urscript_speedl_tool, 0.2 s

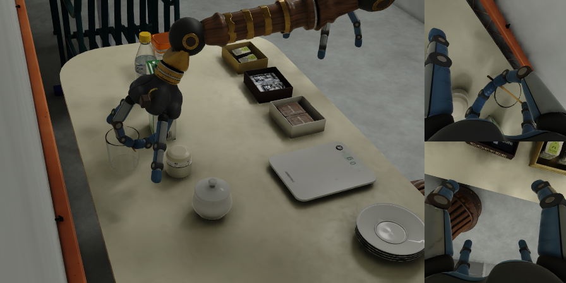R 361 724 1516, -1 100 -1, 18 1 98, 195, tips 0 -110 179, 109 0 179, 0 109 179, -109 0 179. L -163 750 977, -45 86 -26, -74 -52 -43, 0, tips 0 9 162, 131 0 170, 0 -10 162, -122 0 174. Camera 847, 2 60 80, 100 -3 0

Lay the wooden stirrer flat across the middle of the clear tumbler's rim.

speedl(in_tool([0.000, 0.000, 0.000, 0.00, 0.00, 0.00]), a=5) # right
rq_move(0) # right
set_thumb([0.000, 0.000, 0.000]) # right
set_index([0.000, 0.000, 0.000]) # right
set_middle([0.000, 0.000, 0.000]) # right
set_ring([0.000, 0.000, 0.000]) # right
speedl(in_tool([0.000, -0.016, 0.026, 0.00, 0.00, 0.00]), a=5) # left
rq_move(255) # left
set_thumb([0.000, 0.000, 0.000]) # left
set_index([0.000, 0.000, 0.000]) # left
set_middle([-0.001, 0.005, -0.007]) # left
set_ring([0.000, 0.000, 0.000]) # left
